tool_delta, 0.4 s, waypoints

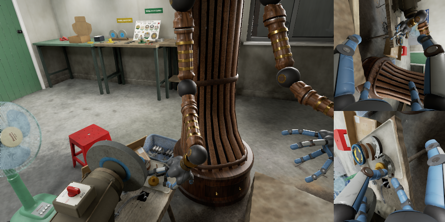R -30 782 784, -45 81 37, -1 41 -91, 21, tips 0 -20 179, 127 0 171, 0 21 180, -126 0 172. L 542 616 733, -87 47 15, -49 -75 -45, 195, tips 0 110 179, 110 0 179, 0 -110 179, -110 0 179. Base. Camera 858, -2 45 89, 100 5 0

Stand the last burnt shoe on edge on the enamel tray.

R483462513474527486499t500501500i518500487m500499499r482500487 L501500500500500500500 B500500500
